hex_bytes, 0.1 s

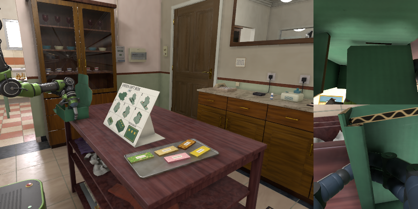R -566 410 1288, 0 99 11, -60 -8 79, 4, tips 0 -13 143, 12 7 143, -12 8 144. L -685 400 1496, 44 64 -63, 83 -2 56, 126, tips 0 66 146, 12 -90 138, -12 -104 128. Base. Camera 431, 0 24 97, 100 -1 0

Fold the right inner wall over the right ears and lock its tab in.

80D804800800800800FFD80080080080080080080080080080A7EC7EC80080080000080081E7FD8007E97E5800800800800800800
